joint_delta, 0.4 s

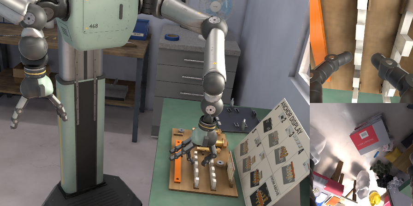R joints -31 118 22 132 -65 10 57, 381 -360 248, 0 0 -100, 0 100 0, 126, tips 0 -75 145, 23 74 147, 0 74 147, -23 74 147. L joints 84 18 -114 65 -63 8 11, 602 143 53, -4 -5 -100, 62 78 -6, 24, tips 0 22 145, 23 -101 131, 0 -20 147, -23 -101 131. Torso joints 801. Camera 1330 -633 788, -72 54 -44, 57 82 8

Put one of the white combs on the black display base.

L496494497493501495501499t500498500i500498498m500502500r500498498
